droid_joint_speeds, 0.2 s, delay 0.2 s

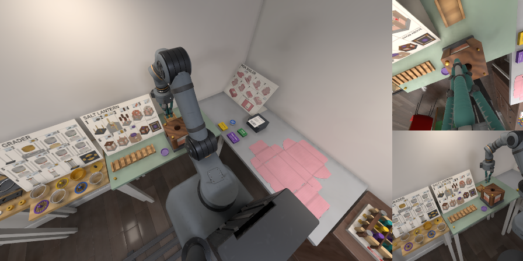R joints 8 -8 28 100 -16 60 -35, 588 -22 215, 0 0 -100, 32 -95 0, 14. Torso joints 875. Base. Camera 2 131 839, 50 -31 -81, -52 -85 0

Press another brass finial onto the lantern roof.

[0.16, 0.07, 0.13, 0.04, 0.06, -0.21, -0.17, 0.94, 0.000, 0.000, 0.000, 0.00]
